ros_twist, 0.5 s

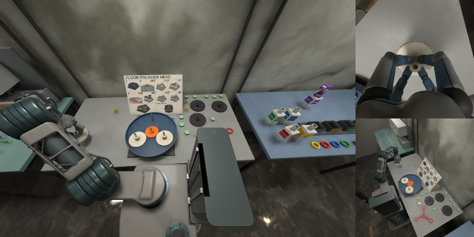R 573 -296 102, 0 0 -100, 23 -97 0, 23, tips 0 -20 157, 22 0 157, 0 22 157, -20 0 157. Base. Head -90 52. Camera -60 88 744, 0 -62 -79, -100 0 0

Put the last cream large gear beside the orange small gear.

twist: {linear: {x: -0.213, y: -0.066, z: 0.060}, angular: {x: 0.00, y: 0.00, z: 0.00}}
gripper: {position: 0.008}
thumb: {thumb_x: 0.000, thumb_y: 0.002, thumb_z: -0.002}
index: {index_x: -0.004, index_y: 0.000, index_z: -0.004}
middle: {middle_x: 0.000, middle_y: -0.002, middle_z: -0.002}
ring: {ring_x: 0.004, ring_y: 0.000, ring_z: -0.002}
cmd_vel: {linear: {x: 0.000, y: 0.000}, angular: {z: 0.000}}
head: {pan: 0.00, tilt: 0.00}
